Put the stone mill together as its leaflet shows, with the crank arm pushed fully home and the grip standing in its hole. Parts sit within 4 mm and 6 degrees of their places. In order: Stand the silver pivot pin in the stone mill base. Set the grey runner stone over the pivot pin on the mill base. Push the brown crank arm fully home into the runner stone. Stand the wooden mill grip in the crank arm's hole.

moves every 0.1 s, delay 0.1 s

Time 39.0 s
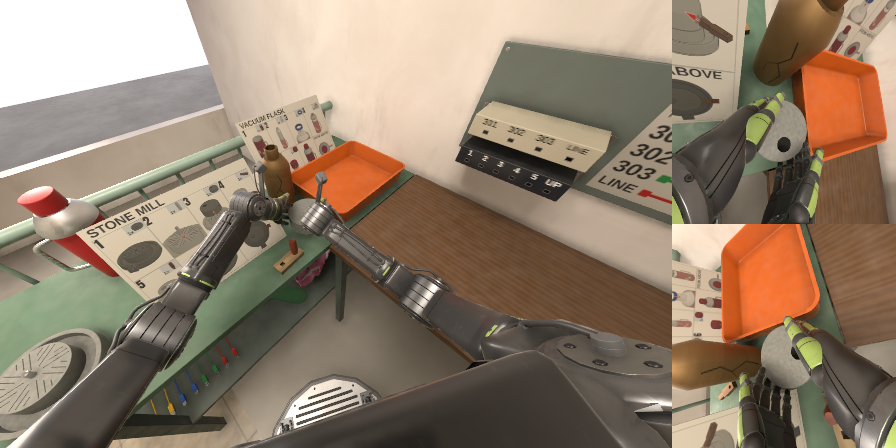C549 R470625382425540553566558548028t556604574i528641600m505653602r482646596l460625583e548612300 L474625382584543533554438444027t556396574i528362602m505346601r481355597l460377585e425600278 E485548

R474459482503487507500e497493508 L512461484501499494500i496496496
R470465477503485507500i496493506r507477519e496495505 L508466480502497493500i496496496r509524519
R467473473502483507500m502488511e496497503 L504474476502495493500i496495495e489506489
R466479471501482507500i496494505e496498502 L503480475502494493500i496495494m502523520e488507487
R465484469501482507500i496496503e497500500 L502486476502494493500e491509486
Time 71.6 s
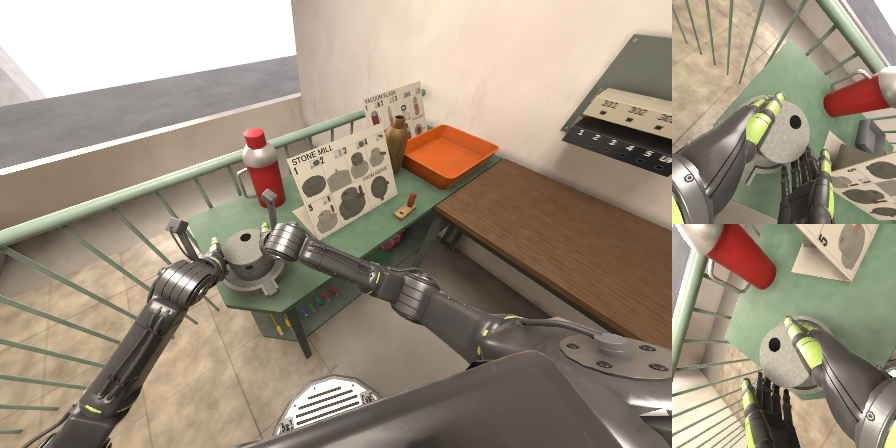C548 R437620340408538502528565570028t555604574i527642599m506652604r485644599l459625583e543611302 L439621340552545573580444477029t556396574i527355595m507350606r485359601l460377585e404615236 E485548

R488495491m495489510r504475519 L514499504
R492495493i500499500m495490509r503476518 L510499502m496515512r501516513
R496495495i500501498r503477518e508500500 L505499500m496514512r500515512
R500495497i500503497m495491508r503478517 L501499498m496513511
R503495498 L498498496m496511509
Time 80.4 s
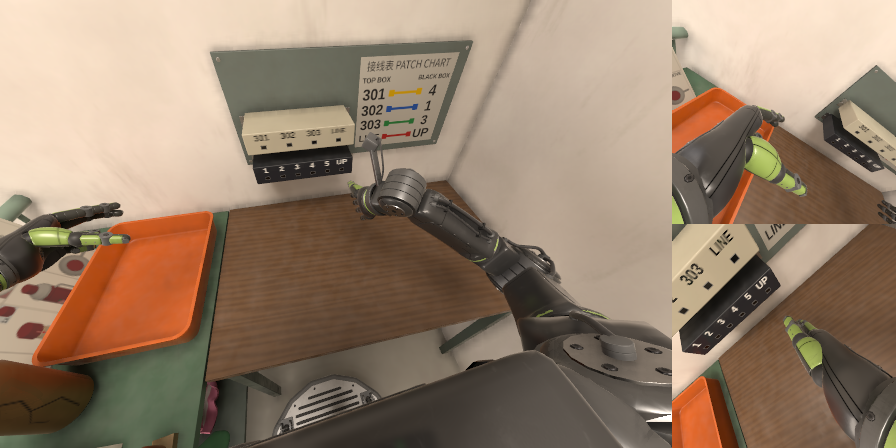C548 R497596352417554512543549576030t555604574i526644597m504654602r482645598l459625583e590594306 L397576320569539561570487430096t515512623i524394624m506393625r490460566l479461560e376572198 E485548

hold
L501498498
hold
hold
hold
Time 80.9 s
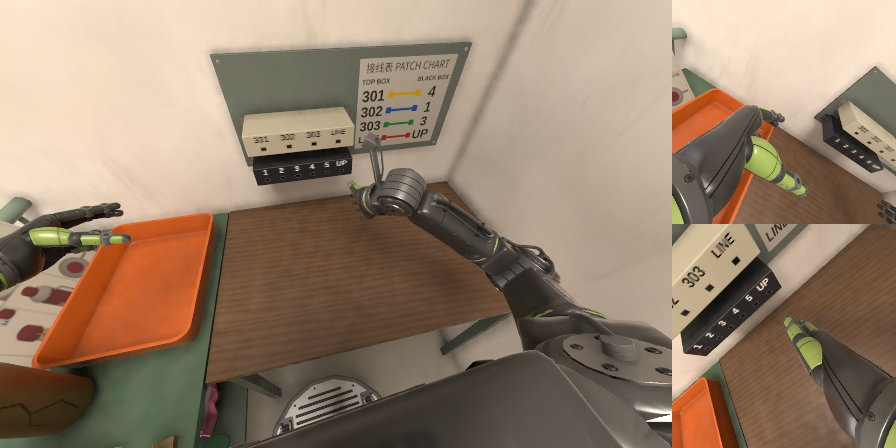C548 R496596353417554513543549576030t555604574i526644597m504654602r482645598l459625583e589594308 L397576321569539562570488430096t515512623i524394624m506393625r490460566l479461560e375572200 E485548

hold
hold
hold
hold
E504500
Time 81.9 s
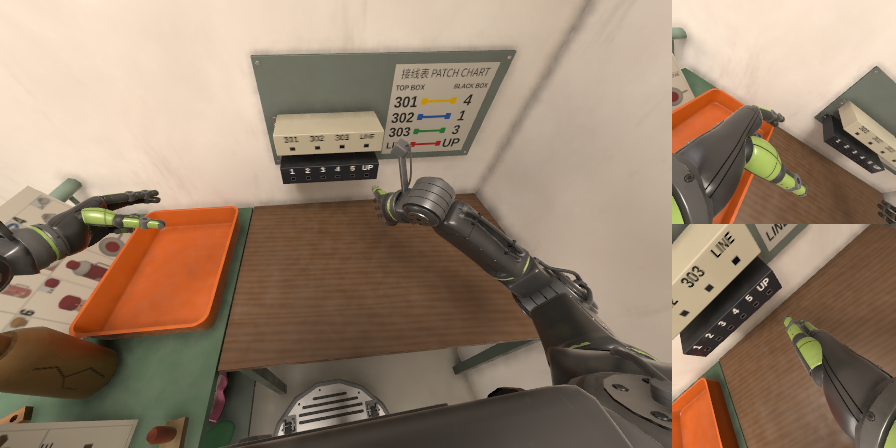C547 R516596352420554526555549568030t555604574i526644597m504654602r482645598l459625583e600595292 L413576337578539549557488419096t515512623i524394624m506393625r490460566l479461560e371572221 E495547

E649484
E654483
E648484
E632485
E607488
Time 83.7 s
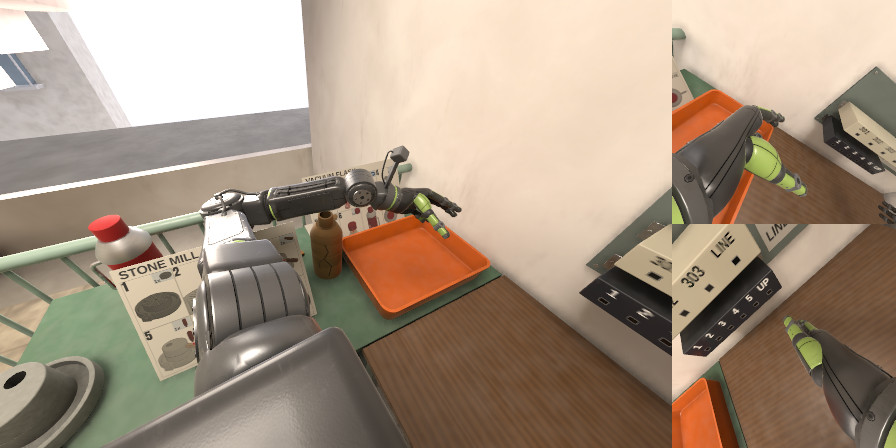C540 R617598263493554584584549475030t555604574i526644597m504654602r482645598l459625583e594597162 L565579353576539447447489416096t515512623i524394624m506393625r490460566l479461560e441573347 E562540

L509500509504499496500e504487506
L509501512505499495500e505482507
L508501516506499495500e505480507
L506501520508499495500e507478507
L503501524509498495500e506476506
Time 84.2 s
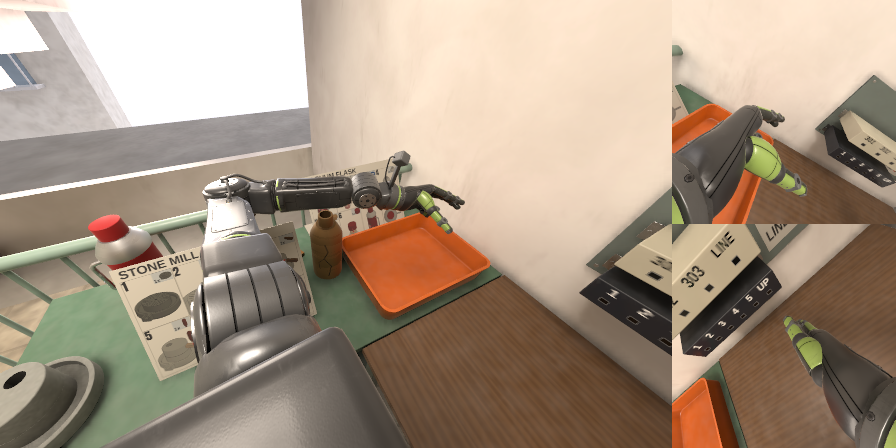C540 R617598263493554584584549475030t555604574i526644597m504654602r482645598l459625583e594597162 L569580361579538452448501415096t515512623i524394624m506393625r490460566l479461560e443565350 E562540

L499501528511498495500e505477504
L493500531513498494500
Re500500501 L487498534514498494500e501472501
L479495536515498495500e500470499
L472490538517498495500e496471496
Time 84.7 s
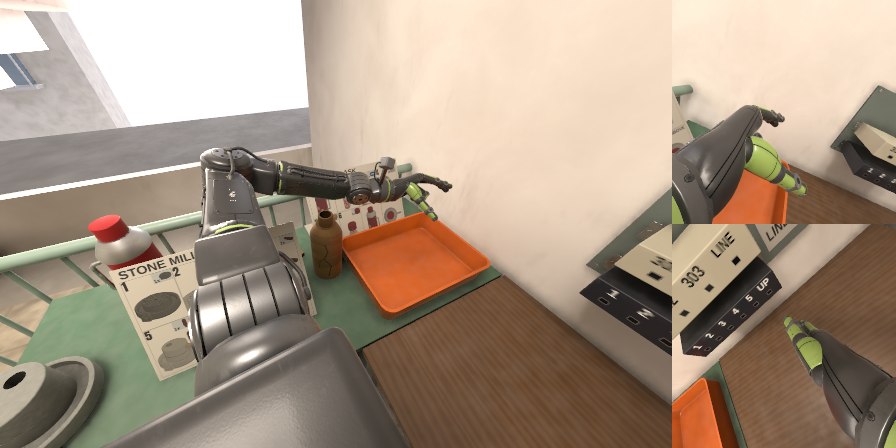C540 R617598263493554584584549475030t555604574i526644597m504654602r482645598l459625583e594597162 L566580378584540463451525417096t515512623i524394624m506393625r490460566l479461560e445551353 E562540

L464488537517499496500e495470494
L458485535518500497500e494470492
L452482532518500498500e493471490
L447480528517500499500e491473488
L444478523516501500500e490475486
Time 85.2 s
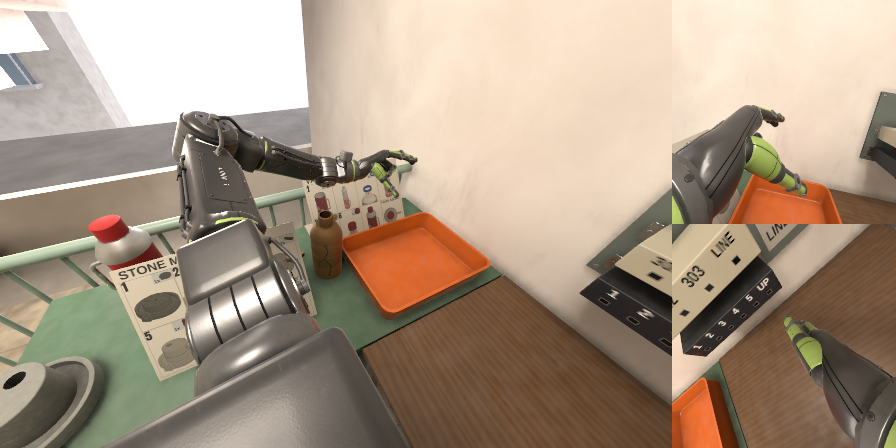C540 R617598263493554584584549475030t555604574i526644597m504654602r482645598l459625583e594597162 L544573398586545478454554429096t515512623i524394624m506393625r490460566l479461560e442534349 E562540

L443477518515501501500e490478486
L444477512513501501500e490479485
L447478507512501501500e490483486
L450480504510502502500e491486487
L456483501508502502500
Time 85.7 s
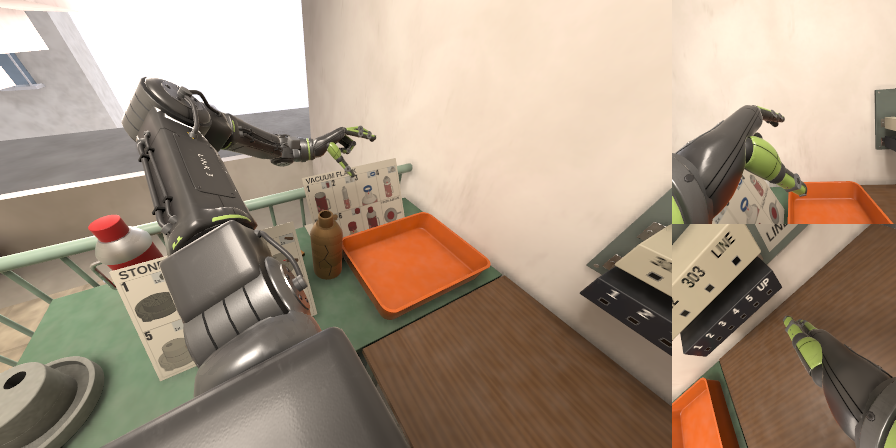C540 R618598263493554584584549475030t555604574i526644597m504654602r482645598l459625583e594597162 L514562406585552489452569446096t515512623i524394624m506393625r490460566l479461560e437522341 E562540

L463486498506501502500
L472490497505501501500
L481492497503501501500
L490495498
hold
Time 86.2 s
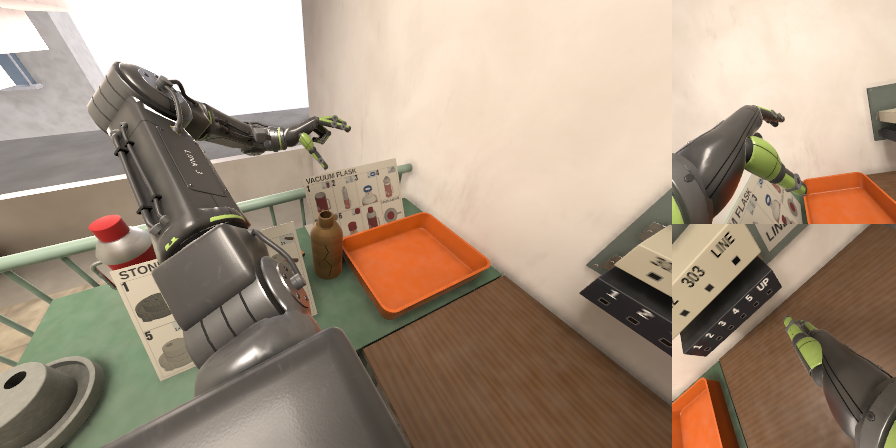C540 R618599263493554584584549475030t555604574i526644597m504654602r482645598l459625583e594597162 L497556406583555493448572453096t515512623i524394624m506393625r490460566l479461560e434517335 E562540

L500499498500500500500
L501499498
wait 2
L500499499
hold
L501498499
hold
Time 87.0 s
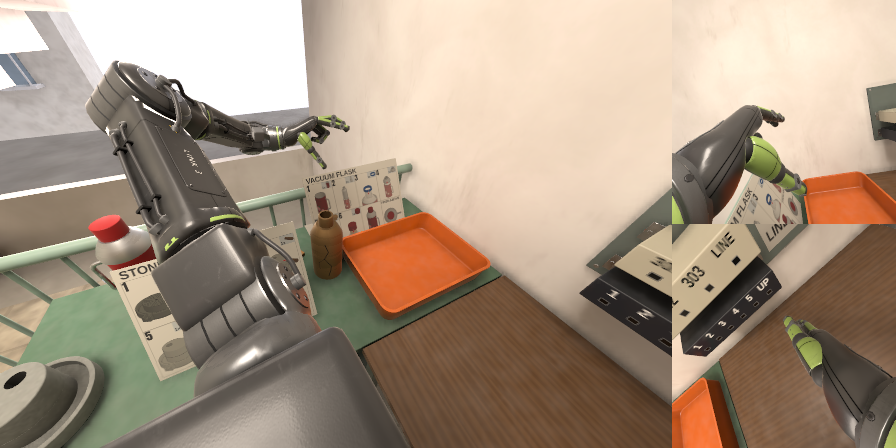C540 R618599263493554584584549475030t555604574i526644597m504654602r482645598l459625583e594597162 L497556406583555493448572453096t515512623i524394624m506393625r490460566l479461560e433517335 E562540

hold
L498500498t500499500i500502501m500501500
L492507498499499503500t500489501i500514501m500512500
L485515498498498505500t500488501i500511501m500512500
L476524498496498508500t500486501i500511500m500512500
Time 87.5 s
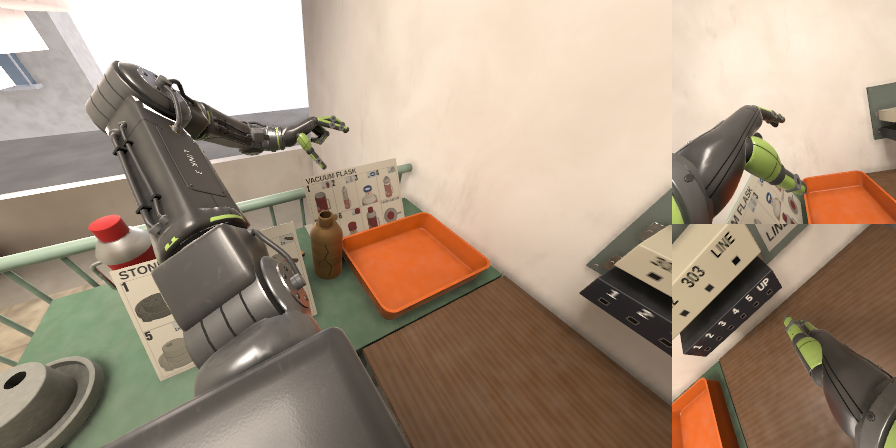C540 R618599263493554584584549475030t555604574i526644597m504654602r482645598l459625583e594597162 L496558406582556493447571452095t515508624i524399626m506397625r490460566l479461560e433517335 E562540

L469530497494497511500t500487500i500510499m500512500
L466534496493496512500t500488500i500511500m500512500
L465534496493495512500t500488500i500511500m500512500
L465535495493495512500t500496500i500502500m500501500
L465536495492495512500t501484498i499508499m500507499r500499498l500499498
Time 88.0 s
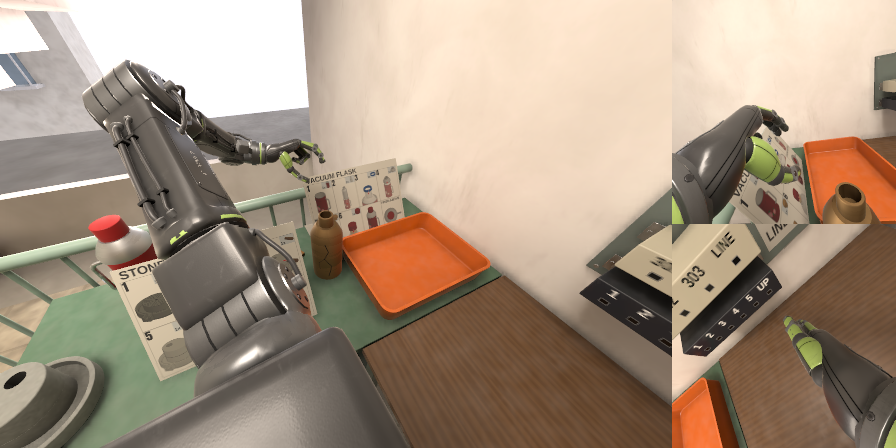C540 R618598263493554584584549475030t555604574i526644597m504654602r482645598l459625583e594597162 L479575405571570491440554442055t515488624i524418626m506418625r490460566l479461560e434517335 E562540

L467537496492495513500t500498500i500504500m500505500r500499500l500500499
L468538496492495513500t500499500m500505500
L471540496492494513500t500492499i500505500m500505499r500500499
L474542496493494512500t500502500i501500500m500501500r500501500
L478544497493495512500i500499500m500499500
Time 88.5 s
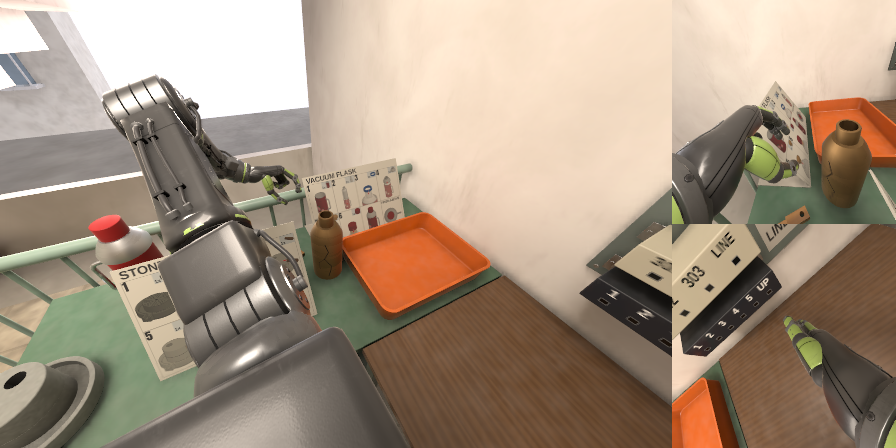C540 R618598263493554584584549475030t555604574i526644597m504654602r482645598l459625583e594597162 L460599402554583485437527427036t515477624i523426625m506426624r490459565l478461559e435522340 E562540

L482546499494495512500m500498501r500500501
L487548501495495512500
L493549502496496511500
L500549503497497510500
L505548503498497509500
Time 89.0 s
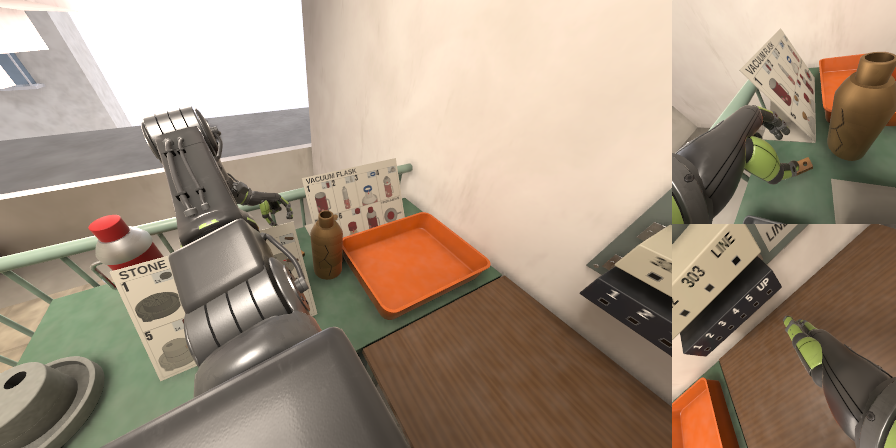C540 R618598263493554584584549475030t555604574i526644597m504654602r482645598l459625583e594597162 L452623402539590480440508421044t515483624i523424625m506424625r490460566l478461559e437532345 E562540

L508541504500498507500
L509534503501499505500
L508526502501499504500
L507519502501499503500
L504509501
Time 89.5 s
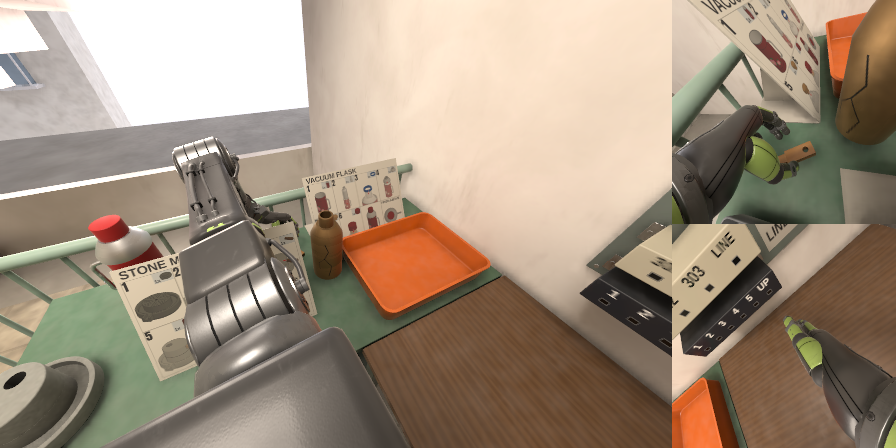C540 R618599263493554584584549475030t555604574i526644597m504654602r482645598l459625583e594597162 L455644404529593479442500419044t515483624i523424625m506424625r490460566l478461559e439545349 E562540

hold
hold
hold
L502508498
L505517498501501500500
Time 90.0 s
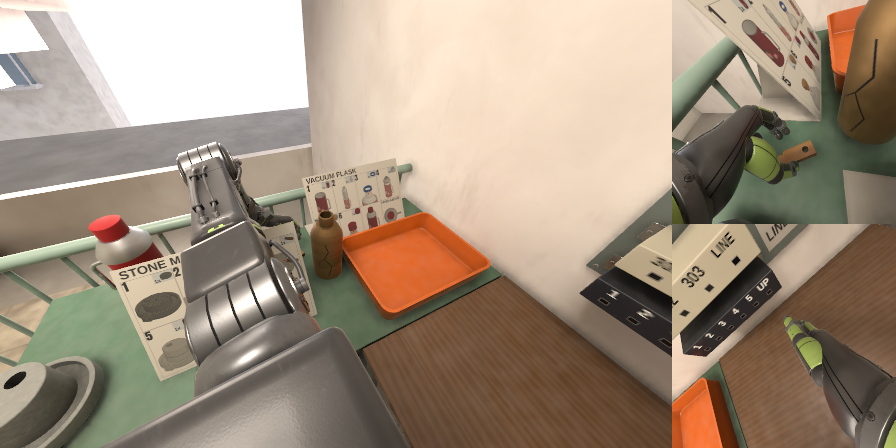C540 R618599263493554584584549475030t555604574i526644597m504654602r482645598l459625583e594597162 L456647405528594480442500418044t515483624i523424625m506424625r490460566l478461559e440547349 E562540

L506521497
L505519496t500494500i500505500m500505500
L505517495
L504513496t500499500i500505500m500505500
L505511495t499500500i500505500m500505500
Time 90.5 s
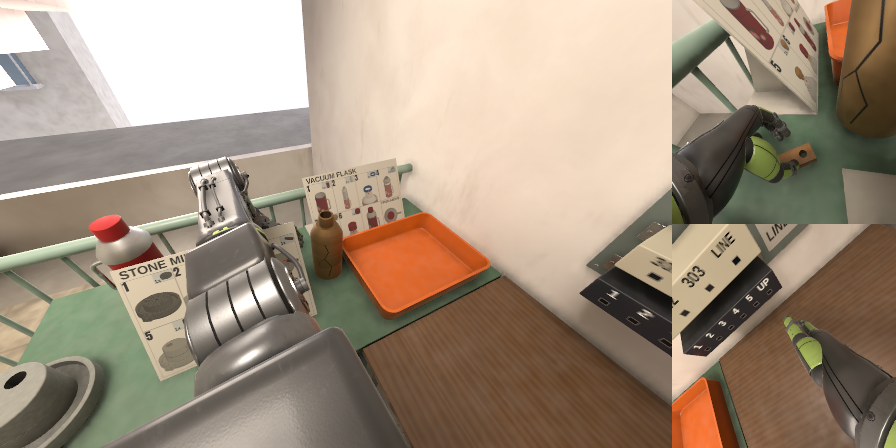C540 R618598263493554584584549475030t555604574i526644597m504654602r482645598l459625583e594597162 L458656405527594481441501419038t516481624i523428625m506428625r490460566l478461559e441555351 E562540

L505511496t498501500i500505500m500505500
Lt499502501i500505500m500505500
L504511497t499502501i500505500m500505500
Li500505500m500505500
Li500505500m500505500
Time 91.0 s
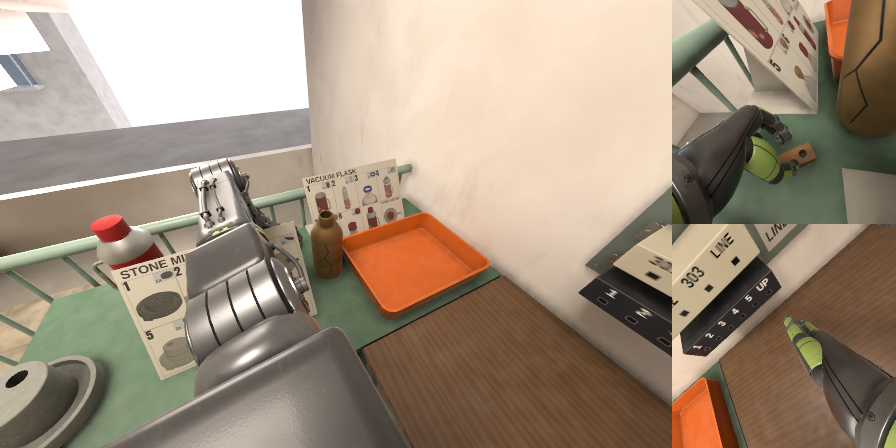C540 R618599263493554584584549475030t555604574i526644597m504654602r482645598l459625583e594597163 L458657405527594480441500419031t517481624i524436625m506436626r490460566l478461559e441555351 E562540

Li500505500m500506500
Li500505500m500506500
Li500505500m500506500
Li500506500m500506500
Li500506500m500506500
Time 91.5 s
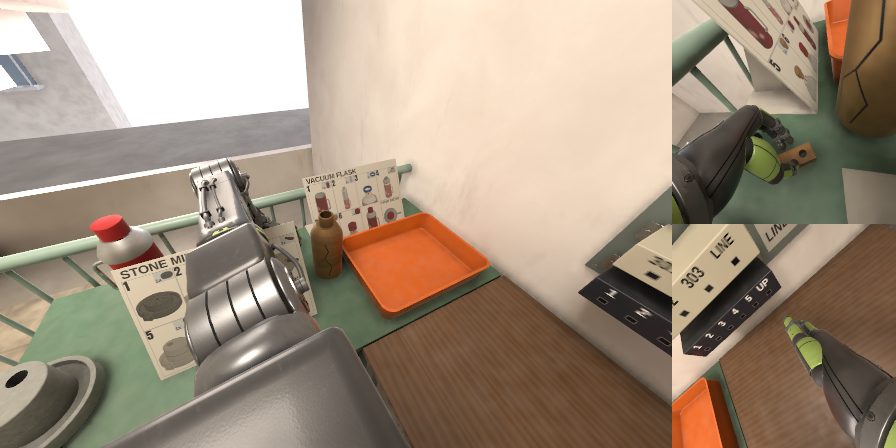C540 R618598263493554584584549475030t555604574i526644597m504654602r482645598l459625583e594597163 L458657405527594480441500419022t517481624i524444626m506445626r490460566l478461559e441555351 E562540

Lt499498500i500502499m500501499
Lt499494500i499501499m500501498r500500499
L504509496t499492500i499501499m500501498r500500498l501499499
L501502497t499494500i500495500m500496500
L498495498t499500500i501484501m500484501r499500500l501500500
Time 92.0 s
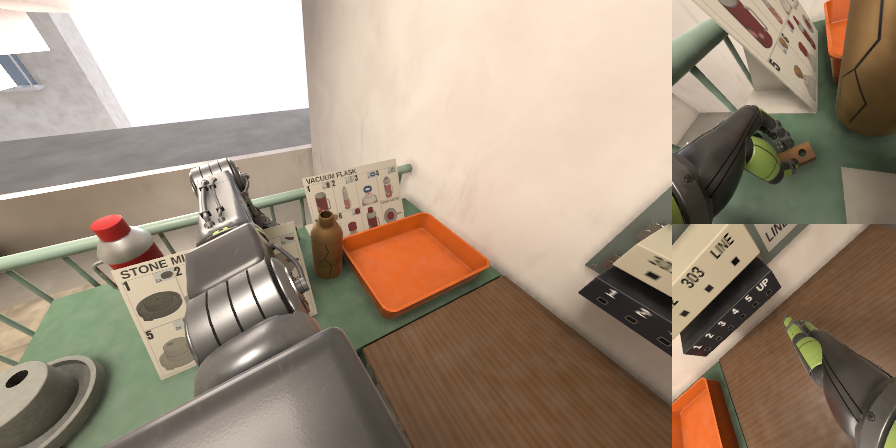C540 R618598263494554584584549475030t555604574i526644597m504654602r482645598l459625583e594597163 L458657405526594480441499419016t516479624i523448625m506447624r490460565l479461559e441555351 E562540

L495490495t499504501i501481501m500480501r500500501l500500501
L492488491i500482500m500482500
L494490492m500490500l500500501
hold
L499498499500501500500
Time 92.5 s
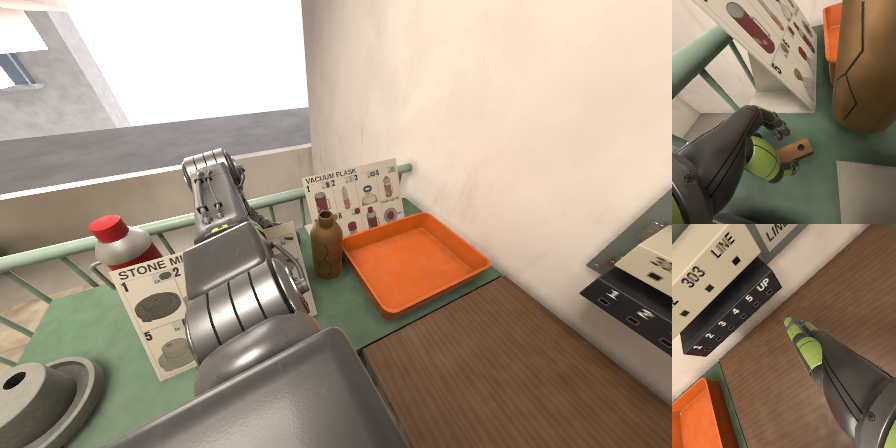C540 R618598263493554584584549475030t555604574i526644597m504654602r482645598l459625583e594597162 L455653401528594481441501419043t515482625i523425625m506425625r490460566l479461559e440550350 E562540

hold
hold
L502506497
L504512496t500493499i500504500m500505500
L505514496
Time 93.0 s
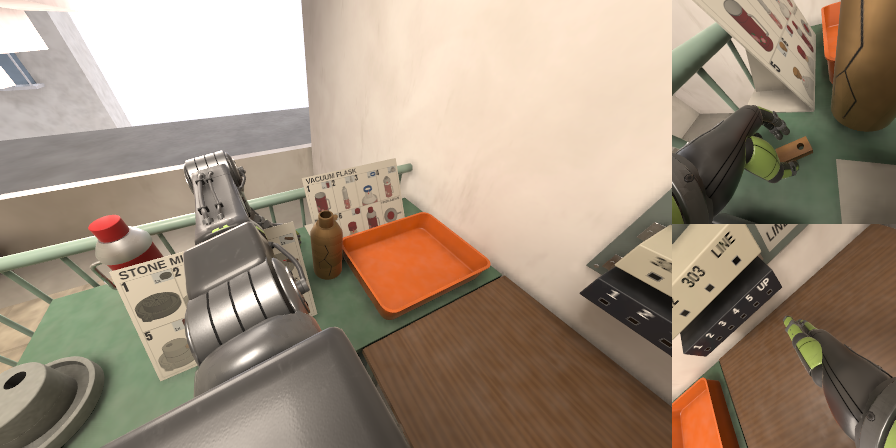C540 R618598263493554584584549475030t555604574i526644597m504654602r482645598l459625583e594597162 L456655401527594480441500420043t515482625i523424625m506424625r490460566l479461560e440551350 E562540

L504511497500499500500t500494500i500504500m500505500
L502506497t500497500i500504500m500505500
L500502498500500500500t500497500i500504500m500505500
Lt500496500i500504500m500505500
Li500504500m500505500
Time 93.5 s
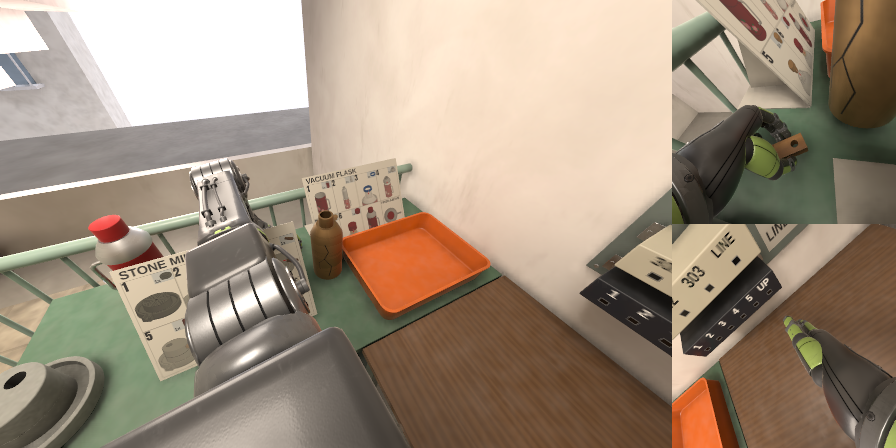C540 R618599263493554584584549475030t555604574i526644597m504654602r482645598l459625583e594597162 L457659400528594480441500419028t515474624i523431625m507432625r490460566l479461560e441555350 E562540

Lt500501500i500504500m499500500
Lt500499500i500499500m500501500
L500500498t500493499i500501500m500503499l500500499
Lt501486497i500503499m500506498r500500497l500500497
Lt501485496i499506499m499507498l501500497
Li499507498r500500497
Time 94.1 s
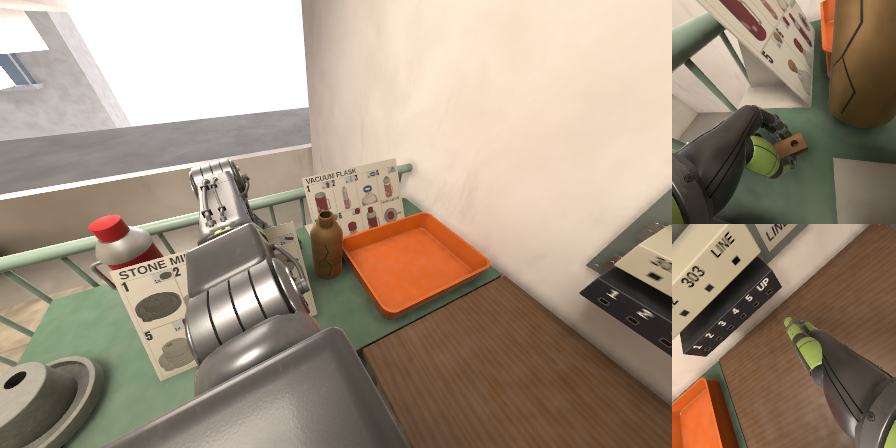C540 R618599263493554584584549475030t555604574i526644597m504654602r482645598l459625583e594597162 L457659400528594480441500419024t515472625i524433625m507433625r490460565l479461558e441555350 E562540

L499498499i499508498m499509497r500500497l501499498
L496490501l501500498
L493479504501499500500t500489497i500506499m500507498r500500497l500500498
L491470507503498500500t500490498i500504499m500505499r500500497l500500498
L490464507503498500500l500500498
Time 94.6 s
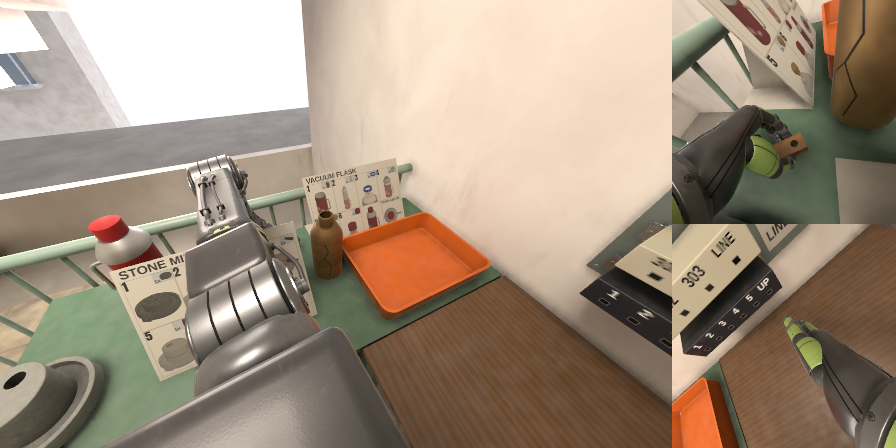C540 R618598263493554584584549475030t555604574i526644597m504654602r482645598l459625583e594597162 L456656401528594481441500419023t515472624i523434625m506434625r490460561l479460555e440552350 E562540

L489457507503498499500m500506498r500499498l500499498
L490452506504497498500r500499498l500499498
L492448506504496497500
L497448505504496496500
L504449504505497494500r499499499l500499499
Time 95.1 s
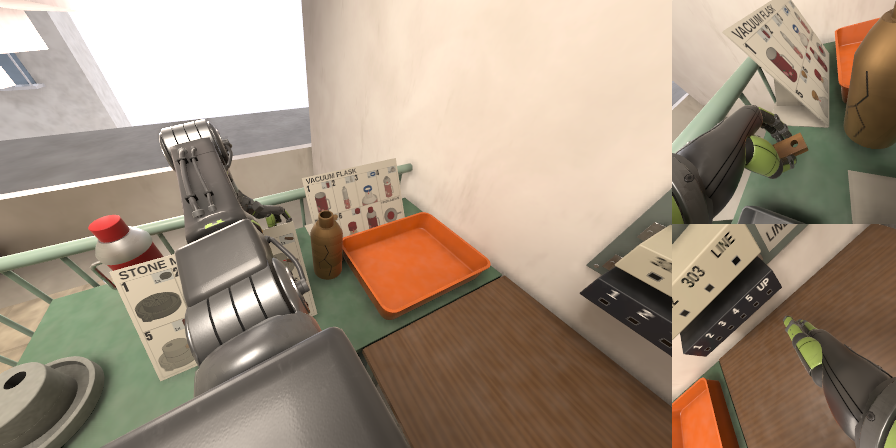C540 R618599263493554584584549475030t555604574i526644597m504654602r482645598l459625583e594597162 L450633406531595489446507416024t515472625i524433625m507434626r491459557l479459552e438534346 E562540

L511450503506498493500
L518452503507499492500
L524455503507500491500r500498499
L530459504506501490500
L535463504507502490500
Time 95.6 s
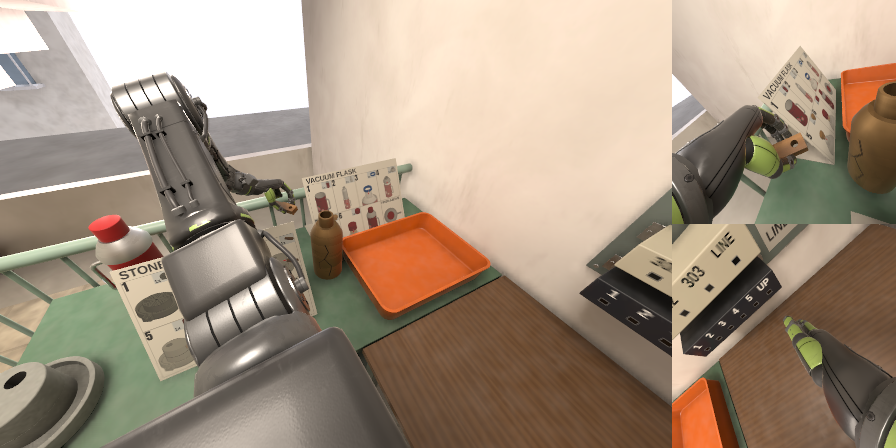C540 R618599263493554584584549475030t555604574i526644597m504654602r482645598l459625583e594597162 L458607409543590501451524416024t515472625i524433625m507434626r490458556l478458551e437518338 E562540

L538466503507504490500
L539468503507505490500
L541469503507505490500
L541471502507505490500
L539472500507506491500
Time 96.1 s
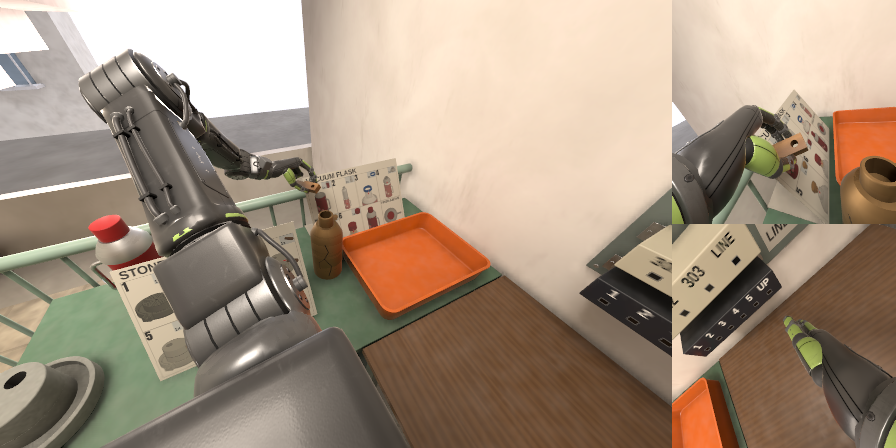C540 R618599263493554584584549475030t555604574i526644597m504654602r482645598l459625583e594597162 L479589412558581508451543424024t515472625i524433625m507434626r490457556l478458551e435514334 E562540

L536474500506506491500
L528480499505504493500
L519486499503502495500
L509492499
L502496499501501499500
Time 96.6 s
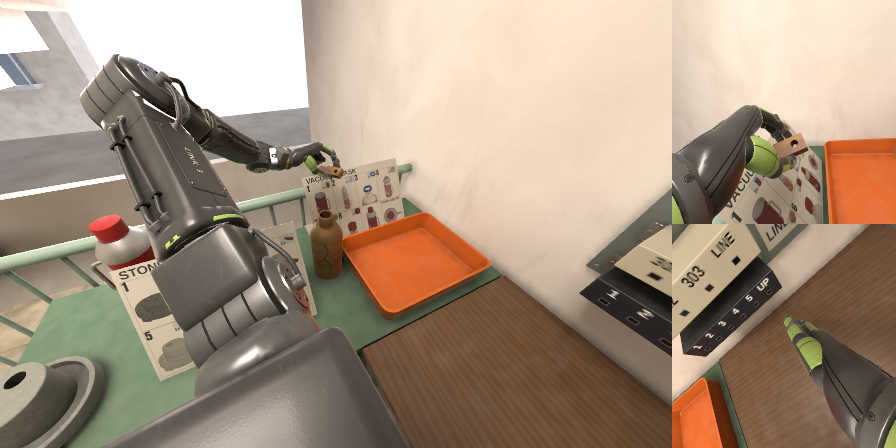C540 R618599263493554584584549475030t555604574i526644597m504654602r482645598l459625583e594597162 L496577413569571511452556433024t515472625i524433625m507434626r490457556l478458551e434515334 E562540

L500498498
hold
hold
L501499499t502489497
L506499500
L513500502500499501500
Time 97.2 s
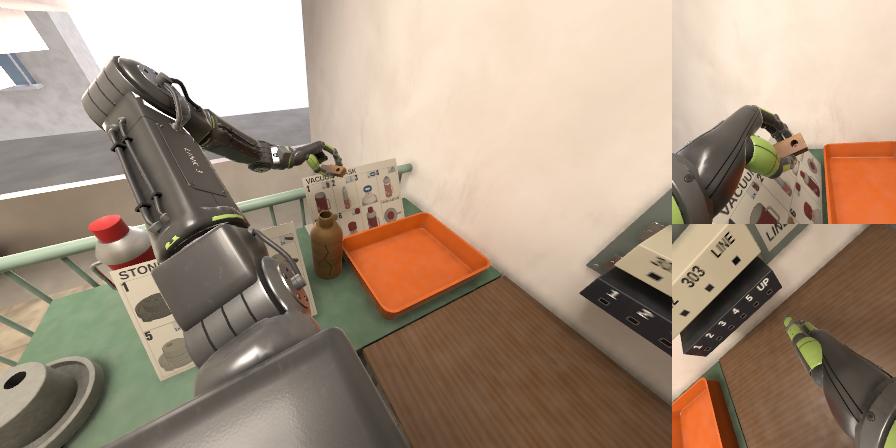C540 R618599263493554584584549475030t555604574i526644597m504654602r482645598l459625583e594597162 L497576413570571510452557434024t515472625i524433625m507434626r490457556l478458551e434516335 E562540

L520501503
L526501503500498501500e507504508
L532501503500498501500e508505509
L537500502500498501500e508508510
L542500499500499502500
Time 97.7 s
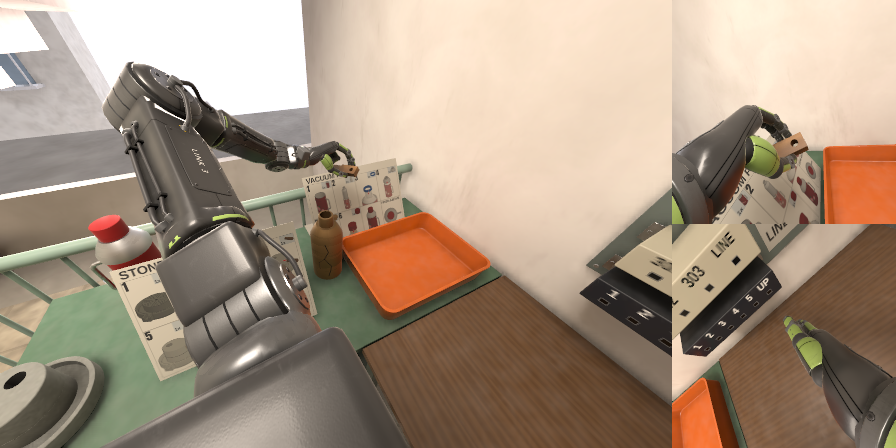C540 R618599263494554584584549475030t555604574i526644597m504654602r482645598l459625583e594597162 L509578415569572512453556432024t516472624i524433625m507434626r490457556l478458551e436518338 E562540

L546499495t500488497i499506499m500507498
L549498491500500502500t500486496i499507498m500507497e506517512
L550497485500501502500m499508497e507519513
L551494479501503502500e507521513
L546491474501505502500e507518511
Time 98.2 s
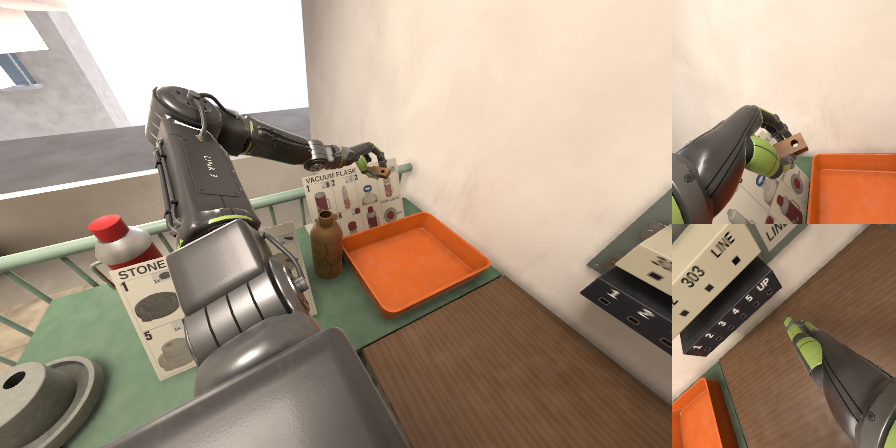C540 R618598263494554584584549475030t555604574i526644597m504654602r482645598l459625583e594597162 L534578413566574511451554432023t516472624i524434625m507434625r490457556l478458551e440525345 E562540

L533491476500505502500e507509507
L517493485e501512504
L509495490500502500500t500488497i499505499m500506498e496524504
L516493481500505500500t500490497i499504499m500505498e497531506
L528487464500511502500
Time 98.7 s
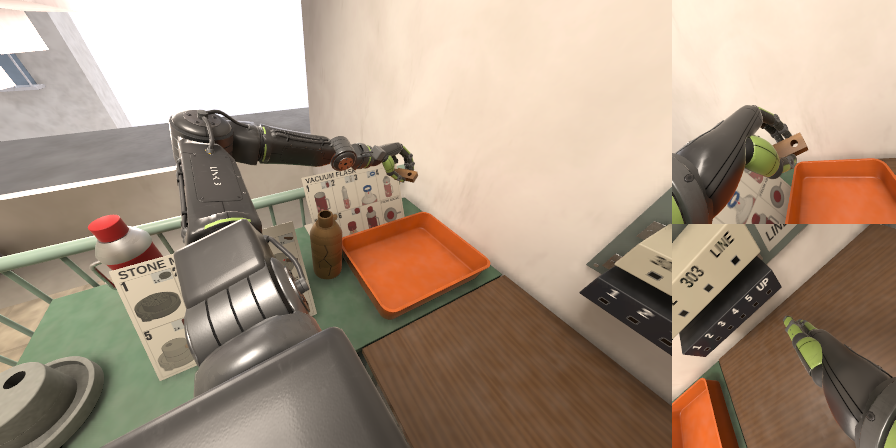C540 R617598263493554584584549475030t555604574i526644597m504654602r482645598l459625583e593597162 L550575404564576507445553435023t516472624i523434625m506434625r490457556l478458551e441535349 E562540

L531480452501515503500
L526476447501518502500
L516476450501518502500
L507478458501516502500t500487497i500505499m500506498
L501482468500513501500t500486497i500506499m500507498
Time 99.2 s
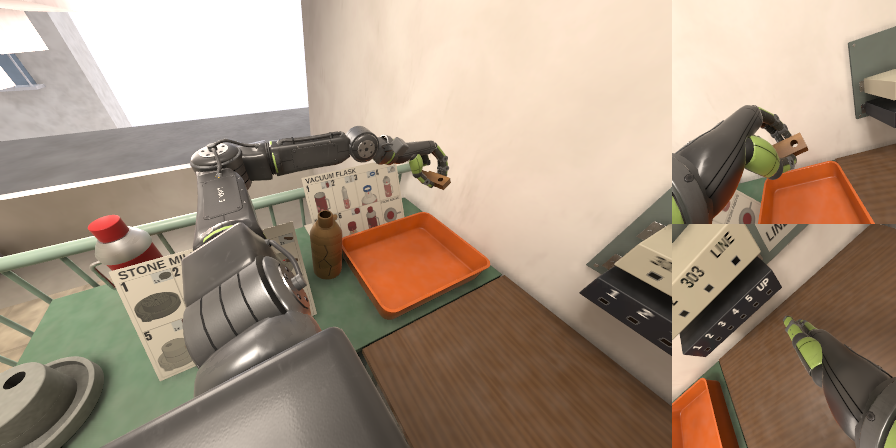C540 R617598263493554584584549475030t555604574i526644597m504654602r482645598l459625583e593597162 L563566381561579491428550452024t515472624i523433625m506434625r490457556l478458551e444549352 E562540

Re500500502 L498486476500511500500t500485496e505514502
L498489480500509500500t500488497e507518503
L497493485500507501500t501490498i499505499m500506498e506516502
L498491489500505500500e503510501
L498495494500502500500i499504499e503503501
